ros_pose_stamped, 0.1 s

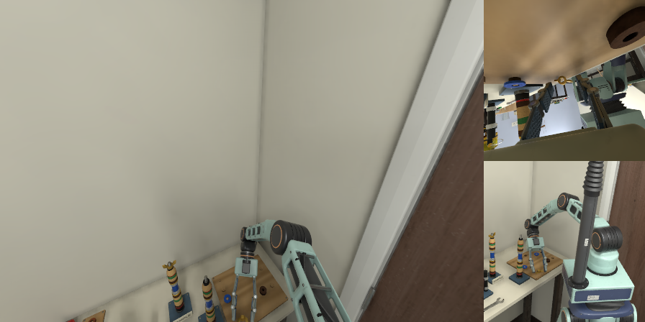R 354 229 26, -83 -9 -55, 11 -99 0, 56. Base. Camera 10 156 800, 90 21 -38, 22 -97 0
pose: {position: {x: 0.3538, y: 0.2294, z: 0.0258}, orientation: {x: 0.880, y: 0.049, z: -0.472, w: 0.025}}
gripper: {position: 0.0558}
base: {forward: 0.0000, left: 0.0000, turn_left: 0.000}

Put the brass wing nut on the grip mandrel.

pose: {position: {x: 0.3517, y: 0.2287, z: 0.0297}, orientation: {x: 0.914, y: 0.051, z: -0.402, w: 0.021}}
base: {forward: -0.0002, left: -0.0001, turn_left: 0.000}
